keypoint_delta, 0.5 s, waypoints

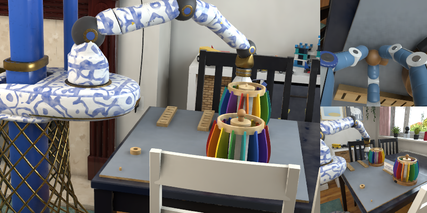R 331 613 1934, -4 99 -10, -27 -11 -96, 19, tips 0 -17 146, 14 8 146, -16 9 146. Base. Camera 640, 1 29 96, 100 -4 0

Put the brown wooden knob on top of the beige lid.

R500460505496498486504502514t500509497i489494494m511494495 B500500500
